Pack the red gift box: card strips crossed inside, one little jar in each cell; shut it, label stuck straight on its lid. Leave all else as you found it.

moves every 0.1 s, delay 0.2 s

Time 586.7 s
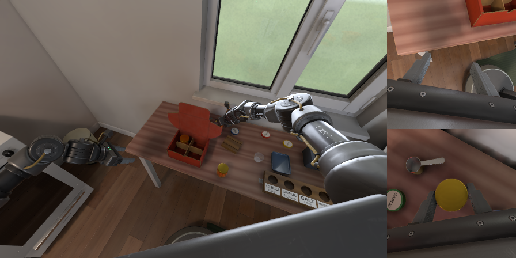C550 R540685414476582552591500542055e582588335 L422660337540582542572500431074e361605257

R502451497e524460505
R504446491e527456503
R509451481500502500500
R514464470500505501500
R520480458500508501500
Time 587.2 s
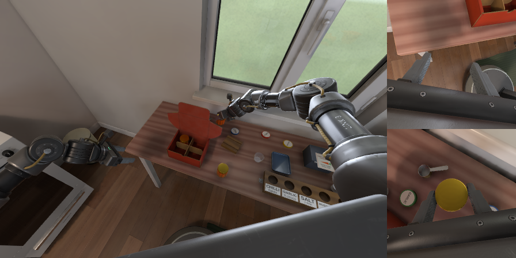C550 R542665410477582553591500541055e593571336 L422660337540582542572500431074e362605257

R524492452500510500500
R526498448500511500500
R525499448500512500500e531495483
R522499446500512500500
R516500445500512500500
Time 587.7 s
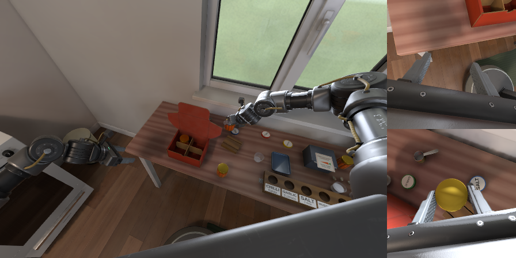C550 R554660387486582556597500525055e612566328 L422660337540582541572500431074e361605257

R506501444499513500500
R496501445499513500500
R484500450500512500500e466504520
R476500457500511500500e447507529
R467499466500511500500
